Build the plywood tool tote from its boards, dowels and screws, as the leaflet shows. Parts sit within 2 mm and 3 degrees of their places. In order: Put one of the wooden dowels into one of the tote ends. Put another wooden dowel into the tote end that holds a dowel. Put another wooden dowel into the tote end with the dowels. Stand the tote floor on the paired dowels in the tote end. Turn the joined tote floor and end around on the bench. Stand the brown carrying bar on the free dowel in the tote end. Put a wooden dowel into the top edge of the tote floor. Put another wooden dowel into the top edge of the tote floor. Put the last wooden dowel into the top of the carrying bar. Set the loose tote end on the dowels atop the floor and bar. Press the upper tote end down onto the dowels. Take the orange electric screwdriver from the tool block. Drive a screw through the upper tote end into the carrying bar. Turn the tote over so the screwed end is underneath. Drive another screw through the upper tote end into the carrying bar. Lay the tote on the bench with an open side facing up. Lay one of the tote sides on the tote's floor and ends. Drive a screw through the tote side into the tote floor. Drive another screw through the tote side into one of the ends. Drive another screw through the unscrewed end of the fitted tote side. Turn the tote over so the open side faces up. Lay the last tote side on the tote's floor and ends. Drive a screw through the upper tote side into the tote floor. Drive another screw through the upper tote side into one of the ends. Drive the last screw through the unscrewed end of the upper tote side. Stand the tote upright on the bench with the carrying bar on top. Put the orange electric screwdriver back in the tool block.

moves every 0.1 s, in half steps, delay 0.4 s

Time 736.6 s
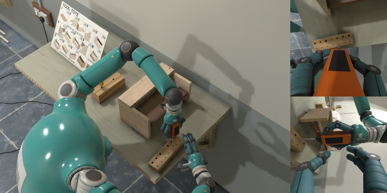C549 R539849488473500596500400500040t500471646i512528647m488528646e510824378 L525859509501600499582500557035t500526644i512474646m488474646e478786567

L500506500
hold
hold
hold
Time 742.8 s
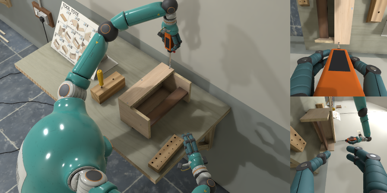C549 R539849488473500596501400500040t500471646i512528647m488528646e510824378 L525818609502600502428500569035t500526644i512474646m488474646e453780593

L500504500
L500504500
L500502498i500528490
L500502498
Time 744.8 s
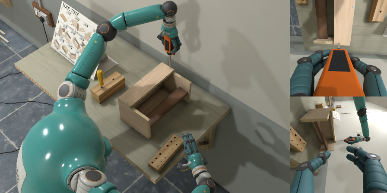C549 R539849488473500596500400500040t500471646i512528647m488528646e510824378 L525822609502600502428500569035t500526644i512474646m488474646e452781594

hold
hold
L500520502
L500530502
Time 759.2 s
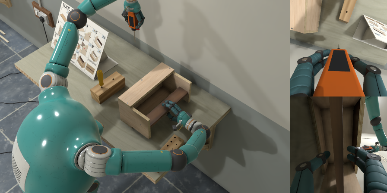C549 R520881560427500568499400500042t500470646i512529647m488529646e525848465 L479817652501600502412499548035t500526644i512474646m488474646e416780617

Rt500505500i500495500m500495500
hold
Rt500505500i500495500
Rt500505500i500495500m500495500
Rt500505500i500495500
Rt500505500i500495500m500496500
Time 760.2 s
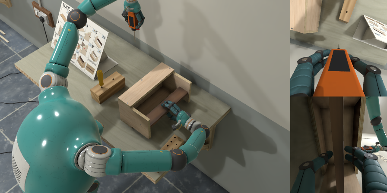C549 R519881561427500568499400500026t500478646i512521647m488522646e525848465 L479817652501600502412499548035t500526644i512474646m488474646e416780617

Rt500501500i500500499m500496500
Ri500500499m500498500
Rt500515494i500488496m500491497
Rt500528485i500478491m500481491
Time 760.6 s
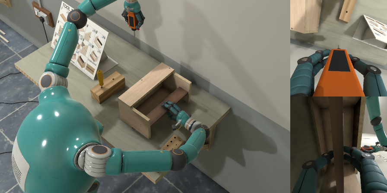C549 R519881561427500568500400500016t500484646i512516647m488517646e525848465 L479817652501600502412499548035t500526644i512474646m488474646e416780617

Rt500536477i500470486m500473486
Rm500473486
Rt500534478
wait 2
R504498496
R508498492
R518498484500500500500
R527498473
R537498467
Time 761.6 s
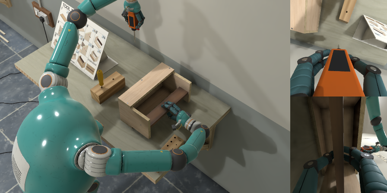C549 R519881561427500568500400500011t500486645i512515646m488515646e525848465 L479817652501600502412499548035t500526644i512474646m488474646e416780617

R541500465500500500500
R541498465
R539496465498500498500
R531488471494500494500
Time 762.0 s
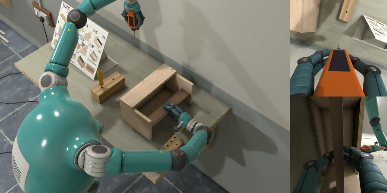C549 R523881557427500568500400500011t500486645i512515646m488515646e526848464 L479817652501600502412500548035t500526644i512474646m488474646e416780617

R520476482490500488500
R502456500484500480500
R480440518475500471500
R465430531469500465500i500474487m500476488e510376484
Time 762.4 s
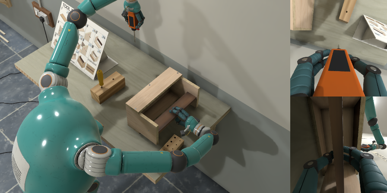C549 R530880550426503568498400502011t500486645i512514646m488515646e526848462 L479817652501600502412500548035t500526644i512474646m488474646e416780617

R455430537465500461500e502370504
R449438543463500459500
R445448545463500459500
R439458549463500459500
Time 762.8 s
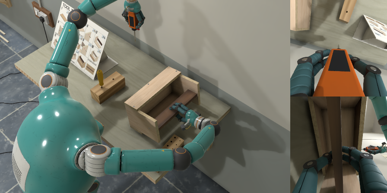C549 R527871553429528565480404519011t500485645i512514646m488514645e529829458 L480817652501600502412499548035t500526644i512474646m488474646e416780617

R435466551463500461500
R433478553463498461500
R431488555463498459500
R433498553463500459500 Lm500530488
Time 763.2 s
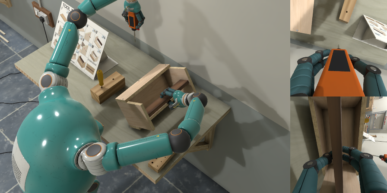C549 R517860564443563553454422543011t500486645i512514646m488514645e525804465 L480817652500600502412499548035t500526644i512474646m488474646e416780617

R433508551463500459500i500472486m500474487
R439516545465500463500
R447522539467500467500
R459526531471500471500
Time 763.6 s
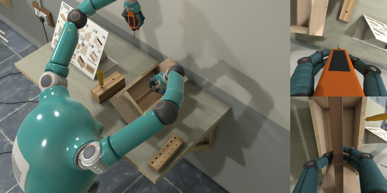C549 R504855576465588533436452560011t500487645i512515646m488515646e510785486 L479817652500600502412499548035t500526644i512474646m488474646e416780617

R467524527477500474500
R473512527484500480500t500532479i500469484m500472485
R473508525488498486500
R478510516492498492500
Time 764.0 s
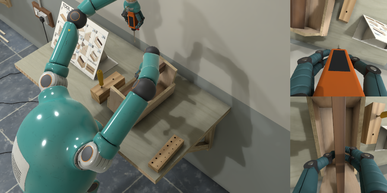C549 R492859586487599511428483567011t500488644i512516647m488516646e491782508 L479817652500600502412499548035t500526644i512474646m488474646e416780617

R484512510496500496500i500472486m500473486
R490512506498500498500
hold
hold
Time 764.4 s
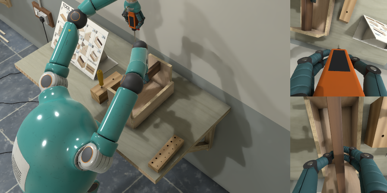C549 R488860590499600501427499568011t500486645i512514646m488515645e481786517 L480817651501600502412499548035t500526644i512474646m488474646e416780617

hold
R500496502500500500500i500474487m500475488
hold
hold
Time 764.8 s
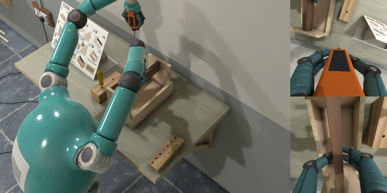C549 R488860590501600500427500568011t500486645i512514646m488514645e480786517 L480817651500600502412499548035t500526644i512474646m488474646e416780617

hold
R500496500
hold
hold
hold
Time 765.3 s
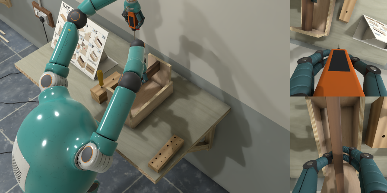C549 R488860590501600500427500568011t500486645i512514646m488514645e480786517 L479817652501600502412499548035t500526644i512474646m488474646e416780617

R498502500t500525487i500480492m500481492
R496510502t500508497i500494498m500494498
R494516504498500502500t500499500i500501500m500501500
Rt500498500i500502500m500502500
Rt500498500i500504500m500504500
Rt500497499i500505500m500505500
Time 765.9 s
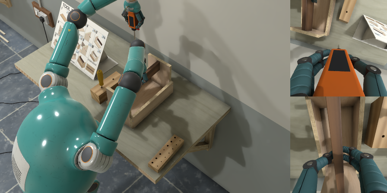C549 R488860590501600501427500568012t500485645i512514646m488515646e480786517 L479817651501600502412499548035t500526644i512474646m488474646e416780617

Rt500489500i500511501m500511501 L500496498
R498502498t500488500i500510501
Rt500491500
Rt500497500i500504500
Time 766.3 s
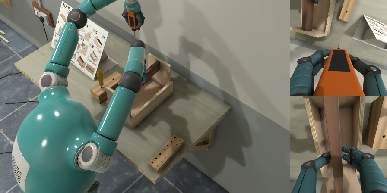C549 R487862591500600500427500568020t500480645i512518646m488518646e480787518 L480817652500600502412499548035t500526644i512474646m488474646e416780617

Rt500501500m500502500
hold
Rt500501500 L498498498500502500500
L498498498500506500500
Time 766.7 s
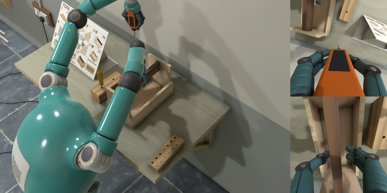C549 R487862590500600500427500568041t500470645i512527647m488527646e480788518 L480817651501600502412499548035t500526644i512474646m488474646e416780617

R500498500 L496500496500514500500
R500496500 L494506490500528500500
R500494500 L490508486500540500500
R500494500 L486510482500552500500
R500492500 L486512480500558500500
